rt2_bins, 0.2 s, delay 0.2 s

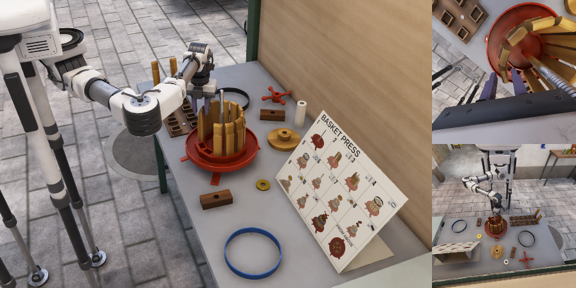R 640 -51 948, 0 0 -100, 86 -51 0, 30. Base. Camera 292 -1204 1798, 25 72 -64, 94 -34 -1

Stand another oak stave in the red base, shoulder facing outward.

0 128 144 136 128 128 146 185 128 128 128
